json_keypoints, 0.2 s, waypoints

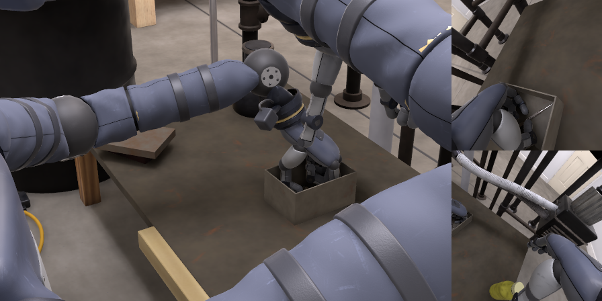R 493 52 308, 0 0 -100, 100 0 0, 96, tips 15 -12 123, 21 106 124, 4 106 125, -13 107 122, -28 104 102. L 632 334 7, -14 9 -99, -78 61 16, 4, tips 18 -31 106, 19 -57 108, 6 -43 68, -10 -41 61, -21 -41 55. Camera 46 -516 683, 40 77 -50, 88 -47 -2
{"right": {"points": [493.5, 51.7, 427.8, 435.4, 51.6, 307.8, 551.4, 51.6, 307.7], "thumb": [14.9, -12.0, 123.1], "index": [21.1, 105.6, 124.2], "middle": [3.9, 106.3, 125.3], "ring": [-12.6, 106.7, 121.6], "little": [-28.2, 104.3, 102.2]}, "left": {"points": [648.2, 323.1, 125.1, 622.4, 341.1, 8.7, 641.1, 326.4, 4.8], "thumb": [17.7, -31.1, 106.2], "index": [19.0, -57.0, 108.1], "middle": [6.2, -43.4, 68.1], "ring": [-9.7, -41.2, 60.7], "little": [-21.0, -40.6, 55.1]}}

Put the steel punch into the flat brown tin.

{"right": {"points": [493.3, 51.6, 427.9, 435.3, 51.6, 307.9, 551.3, 51.5, 307.9]}, "left": {"points": [649.2, 323.4, 148.3, 623.3, 341.4, 31.9, 642.3, 326.5, 27.9], "thumb": [17.7, -32.1, 106.2], "index": [18.0, -60.0, 108.1], "middle": [6.2, -43.4, 70.1], "ring": [-9.7, -41.2, 61.7], "little": [-21.0, -40.6, 56.1]}}
